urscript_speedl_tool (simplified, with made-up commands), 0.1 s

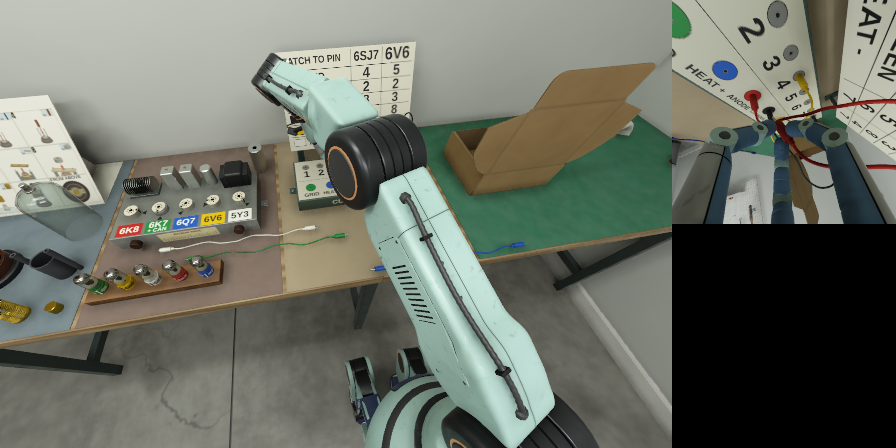R 19 474 577, 59 80 12, 56 -51 66, 13, tips 0 -19 146, 12 4 145, -12 3 145. Base. Head -10 56. Camera 621, 0 83 56, 100 0 0

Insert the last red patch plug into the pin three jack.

speedl(in_tool([0.215, -0.050, 0.049, -0.21, 0.40, 1.13]), a=5)
rq_move(254)
set_thumb([0.000, 0.000, 0.000])
set_index([0.000, 0.000, 0.000])
set_middle([0.000, 0.000, 0.000])
set_base([0.000, 0.000, 0.00])
set_head([0.00, 0.00])
